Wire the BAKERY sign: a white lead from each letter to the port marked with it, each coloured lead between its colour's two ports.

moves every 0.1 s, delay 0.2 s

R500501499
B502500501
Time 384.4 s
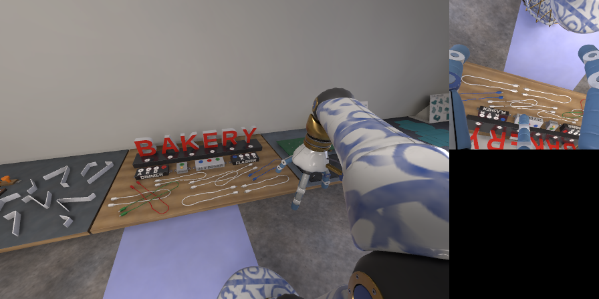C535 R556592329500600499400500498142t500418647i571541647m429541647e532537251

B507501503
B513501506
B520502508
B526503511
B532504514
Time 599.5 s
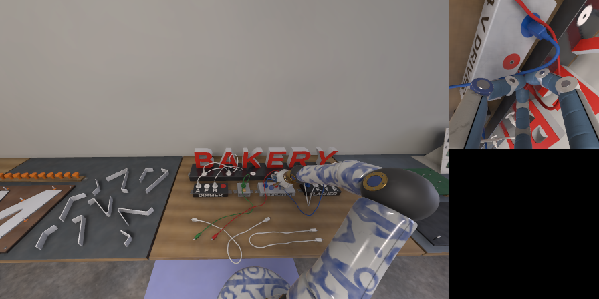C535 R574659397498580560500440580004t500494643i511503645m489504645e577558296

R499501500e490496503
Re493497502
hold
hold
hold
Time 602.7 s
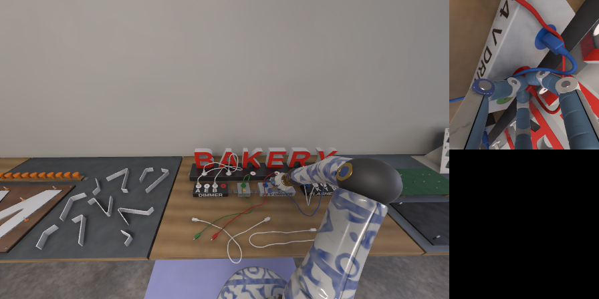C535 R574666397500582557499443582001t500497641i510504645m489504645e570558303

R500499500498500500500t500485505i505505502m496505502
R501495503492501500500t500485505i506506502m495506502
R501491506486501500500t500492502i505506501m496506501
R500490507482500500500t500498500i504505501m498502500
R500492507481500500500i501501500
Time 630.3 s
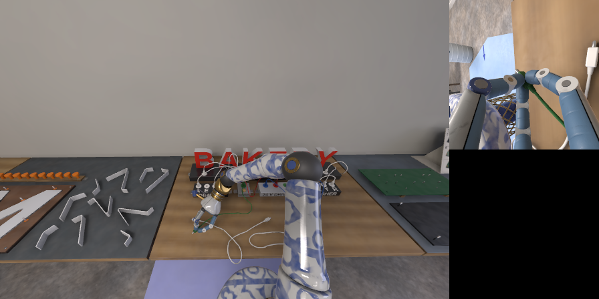C535 R471661335447567448548574547004t500493643i511503645m489503645e550568323

R549472525511500488500t500506497m520493488
R553473528513500486500
R556477529515501484500e498475467
R557480530517501482500e496478469
R558484530517500481500i479494487e493482473
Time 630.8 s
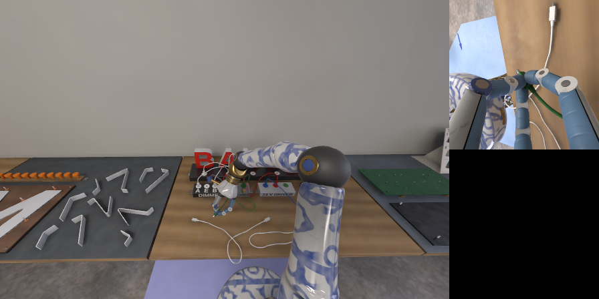C535 R497648348463586465562551560003t500494642i511503645m489503645e551553307

R558487530518500480500e492485477
R558490530519500479500m521493487
R559492531519500478500
R559494532519500479500
R559495532519500479500m521494488
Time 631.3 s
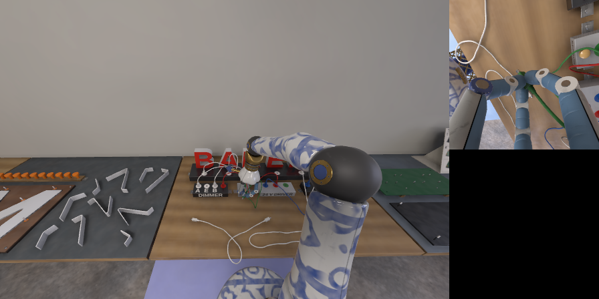C535 R525642363492599492572511568003t500494642i511503645m489503645e548547297

R560497531519501479500
R559498531518501480500m521494487
R560500532516500482500t500505497i478494487
R559503532515499483500m522494487
R558511531514500485500e507509516
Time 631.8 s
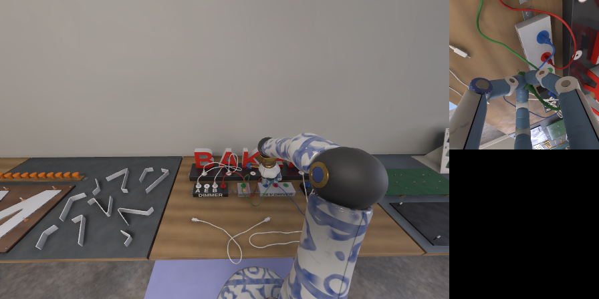C535 R561639382530592525568461563003t500494642i511503645m489503645e546545293

R552520530512500487500e508513523
R540532524508500491500e507517528
R524540517505499495500e504518529
R513538511
R507530507i478495487
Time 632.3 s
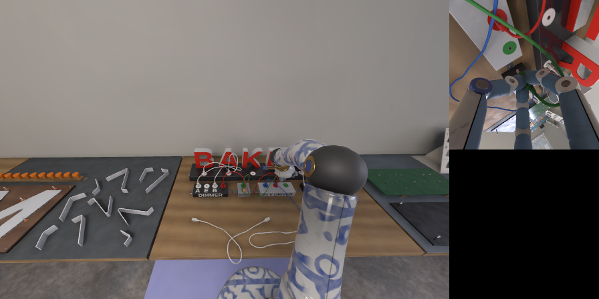C535 R584648395546580539559440555003t500494642i511503645m489504645e550550302

R503520504m522495487
R502512502t500504498i477495486
hold
Rm523494486
R499501500500500499500
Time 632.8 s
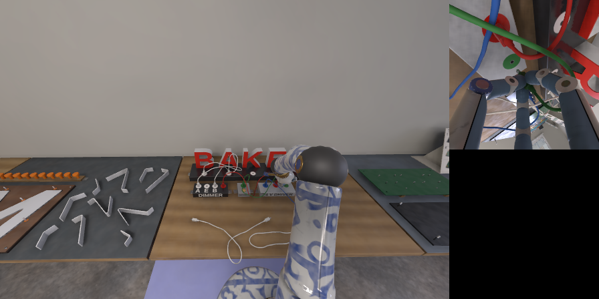C535 R587660397546579540558439554003t500494642i511503645m489504645e550556311

hold
hold
hold
R501504499500500501500t500505497i475493483m525493484
R501508500500500502500t500507496i473492481m527492482
R501510500500500502500m528492481
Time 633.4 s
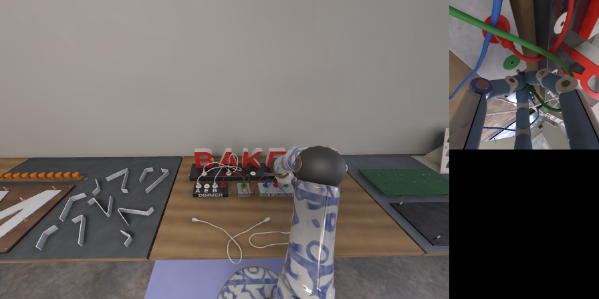C535 R587660398547579540557438554003t500494642i511503645m489504645e550557312

R501509500500500502500
Ri472492481
hold
Rt500506497
hold
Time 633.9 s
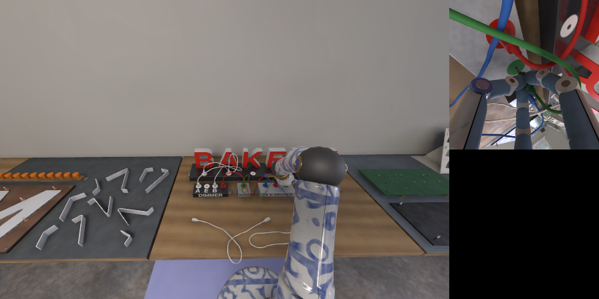C535 R587663397544580540559440554003t500495642i511503645m489504645e551558313

hold
R500502500
R500504501m528492480
R500505501t500505497i472492480
R500505500m529492480
R500505500m528492481
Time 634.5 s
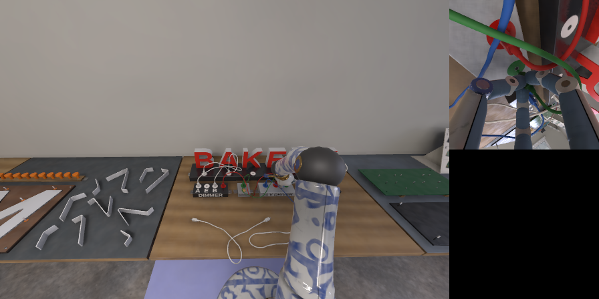C535 R587664398544580540559440554003t500495642i511503645m489504645e551558313

R500506500i472493480m528493481
R500507500i472493481
R500508500m527493482
R501509500t500504498
R501510500
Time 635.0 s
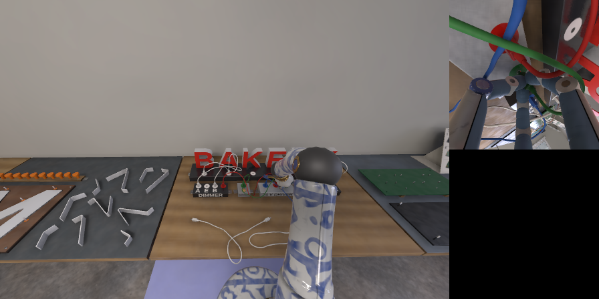C535 R587666398544580541559440554003t500495642i511504644m489504645e551559315

R501510501t500511494i476488484m524488484
R501510501
R501511501
R501513501
R501502501500500500500m525488483
